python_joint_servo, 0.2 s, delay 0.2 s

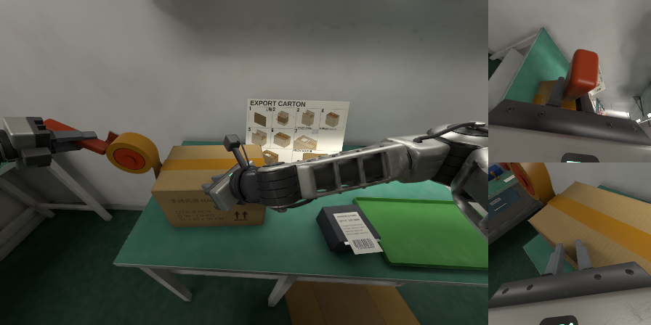R joints 83 26 -99 126 -152 53 68, 393 83 209, 50 65 -57, 79 -61 1, 23. L joints 126 100 -126 105 -52 35 10, 475 403 287, 77 -49 -40, 2 -61 79, 22. Torso joints 425. Base. Head 0 42. Camera 121 0 525, 74 0 -67, 0 -100 0
right.servo_j([1.450, 0.461, -1.725, 2.194, -2.652, 0.921, 1.184])
right.gripper.move(0.023)
left.servo_j([2.196, 1.745, -2.201, 1.827, -0.900, 0.615, 0.180])
left.gripper.move(0.022)
torso.move(0.425)
base.move(0.000, 0.000, 0.000)
head.move(0.001, 0.734)

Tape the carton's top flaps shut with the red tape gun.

right.servo_j([1.441, 0.454, -1.738, 2.164, -2.642, 0.919, 1.180])
right.gripper.move(0.022)
left.servo_j([2.166, 1.724, -2.149, 1.866, -0.996, 0.610, 0.282])
left.gripper.move(0.000)
head.move(-0.001, 0.734)
